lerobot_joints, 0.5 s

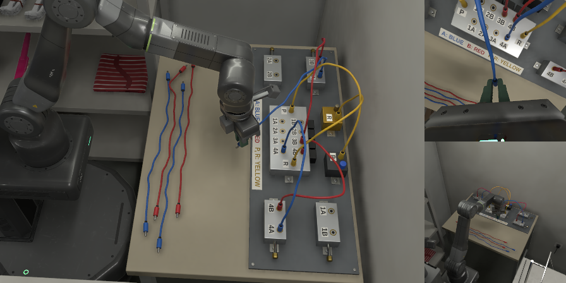R joints 2 36 71 4 68 -34, 622 -73 909, 10 6 -99, 51 -86 0, 11. Torso joints 329. Base. Camera 584 -811 1948, -3 57 -82, 100 5 0
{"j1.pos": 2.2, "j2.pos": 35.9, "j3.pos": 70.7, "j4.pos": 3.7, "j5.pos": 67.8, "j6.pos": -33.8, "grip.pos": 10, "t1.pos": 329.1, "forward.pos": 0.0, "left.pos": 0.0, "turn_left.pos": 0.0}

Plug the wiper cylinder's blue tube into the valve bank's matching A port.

{"j1.pos": 3.2, "j2.pos": 32.4, "j3.pos": 76.7, "j4.pos": 15.4, "j5.pos": 47.9, "j6.pos": -34.5, "grip.pos": 0, "t1.pos": 329.1, "forward.pos": 0.0, "left.pos": -0.1, "turn_left.pos": 0.0}
